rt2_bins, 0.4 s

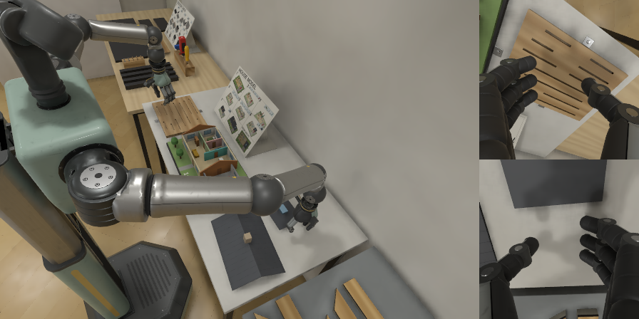R 648 -373 33, 0 1 -100, 99 -11 0, 49, tips 0 -34 145, 23 32 146, 0 33 147, -23 33 147. L 463 494 167, 0 1 -100, -33 94 1, 53, tips 0 36 145, 23 -34 147, 0 -34 147, -23 -34 147. Base. Camera 99 -660 995, 41 54 -73, 83 -55 7

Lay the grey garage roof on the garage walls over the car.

0 129 133 129 127 128 128 156 128 128 128 128 128 128 128 128 128 128 128 128 129 133 125 127 128 128 147 128 128 128 128 128 128 128 128 128 128 128 128 139 195 128
